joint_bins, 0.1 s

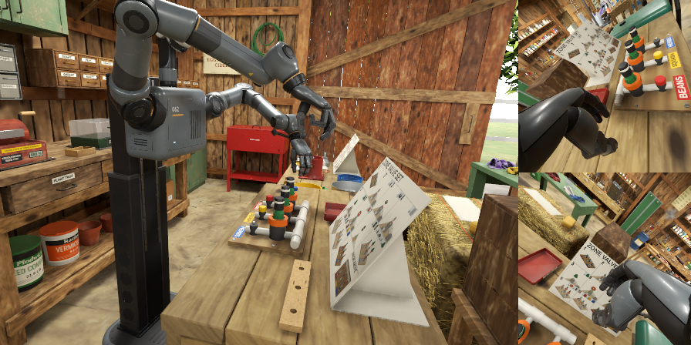R joints 137 61 -123 112 95 -45 64, 608 -79 334, 0 -1 -100, 98 18 0, 37, tips 17 20 124, 26 74 125, 6 74 124, -13 41 66. L joints 22 105 -35 131 95 -33 -3, 482 285 132, 0 -1 -100, -75 66 0, 40, tips 17 -19 124, 26 -75 125, 6 -75 124, -13 -40 66. Torso joints 667. Base. Camera 784 -913 431, -36 90 -25, 92 38 4

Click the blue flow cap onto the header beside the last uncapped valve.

128 128 128 128 128 128 128 99 128 128 128 128 128 128 128 128 128 128 128 128 122 140 123 127 138 142 120 106 128 128 128 128 128 128 128 128 128 128 128 128 128 128 128 128
